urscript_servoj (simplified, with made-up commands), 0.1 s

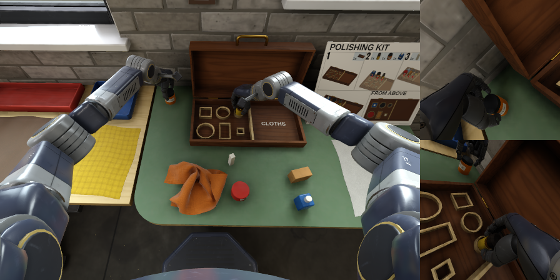R joints 31 62 -88 60 66 -41 -3, 630 -120 45, 0 0 -100, 84 55 0, 26, tips 15 25 124, 24 65 126, 6 67 125, -10 42 56, -22 42 51. L joints 19 62 -69 39 52 -44 8, 711 169 56, 0 -1 -100, -98 20 0, 32, tips 15 -15 125, 15 -80 126, 6 -44 74, -10 -40 66, -22 -39 60. Torso joints 630. Base. Head 0 59. Camera 103 0 676, 52 0 -86, 0 -100 0
right: servoj([0.5377, 1.0788, -1.5309, 1.0422, 1.1517, -0.7144, -0.0570])
right: rq_move(186)
right: set_thumb([0.015, 0.025, 0.124])
right: set_index([0.024, 0.065, 0.126])
right: set_middle([0.006, 0.067, 0.125])
right: set_ring([-0.010, 0.042, 0.056])
right: set_little([-0.022, 0.042, 0.051])
left: servoj([0.3322, 1.0824, -1.1992, 0.6786, 0.9085, -0.7641, 0.1379])
left: rq_move(171)
left: set_thumb([0.015, -0.015, 0.125])
left: set_index([0.015, -0.080, 0.126])
left: set_middle([0.006, -0.044, 0.074])
left: set_ring([-0.010, -0.040, 0.066])
left: set_little([-0.022, -0.039, 0.060])
set_torso([0.630])
set_base([0.000, 0.000, 0.0000])
set_head([-0.0005, 1.0252])

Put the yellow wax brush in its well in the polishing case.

right: servoj([0.5520, 1.1186, -1.5446, 1.0830, 1.1660, -0.7376, -0.0246])
right: rq_move(163)
right: set_thumb([0.015, 0.019, 0.124])
right: set_index([0.024, 0.072, 0.126])
right: set_middle([0.006, 0.073, 0.125])
right: set_ring([-0.010, 0.042, 0.057])
right: set_little([-0.021, 0.042, 0.051])
left: servoj([0.3263, 1.0721, -1.1975, 0.6615, 0.9079, -0.7448, 0.1287])
left: rq_move(182)
left: set_thumb([0.015, -0.018, 0.125])
left: set_index([0.015, -0.075, 0.126])
left: set_middle([0.006, -0.044, 0.075])
left: set_little([-0.021, -0.039, 0.060])
set_base([0.000, 0.000, 0.0002])
